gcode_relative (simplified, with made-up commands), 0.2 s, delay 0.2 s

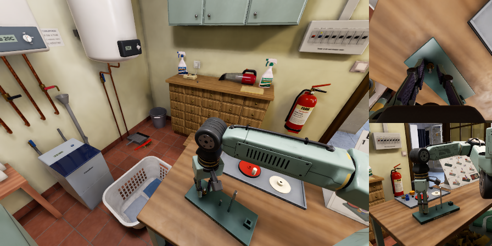R 512 117 894, 0 -1 -100, 66 -75 1, 29. Base. Camera 234 43 1365, 72 40 -57, 49 -87 0

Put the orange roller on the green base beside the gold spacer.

G91 G1 X31.4 Y-12.8 Z22.2 A0.9 B-0.6 C1.3 S46.4
